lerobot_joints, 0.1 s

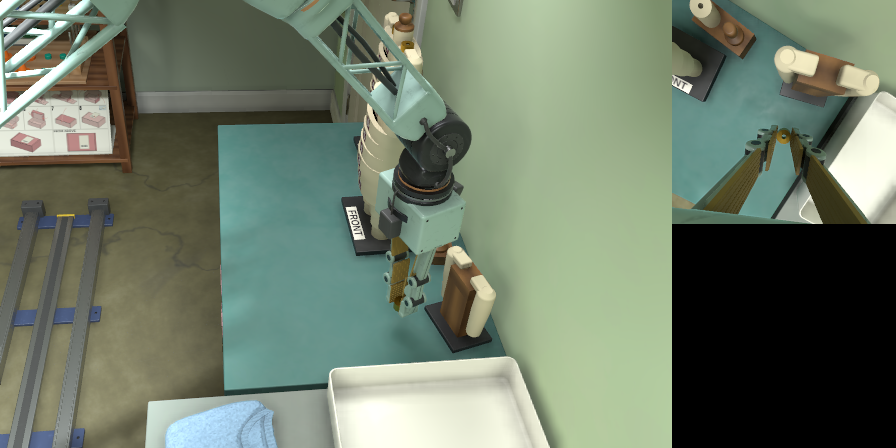R joints 23 50 89 0 40 -7, 829 -347 92, 1 0 -100, -28 -96 0, 25. Torso joints 152. Base. Camera 86 -809 1010, 57 48 -66, 68 -73 7
{"j1.pos": 23.5, "j2.pos": 50.5, "j3.pos": 89.2, "j4.pos": 0.0, "j5.pos": 39.9, "j6.pos": -7.1, "grip.pos": 14, "t1.pos": 152.1, "forward.pos": 0.0, "left.pos": 0.0, "turn_left.pos": 0.0}

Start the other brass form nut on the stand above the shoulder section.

{"j1.pos": 23.1, "j2.pos": 49.2, "j3.pos": 88.3, "j4.pos": -0.3, "j5.pos": 42.5, "j6.pos": -15.9, "grip.pos": 6, "t1.pos": 152.0, "forward.pos": 0.0, "left.pos": 0.0, "turn_left.pos": 0.0}
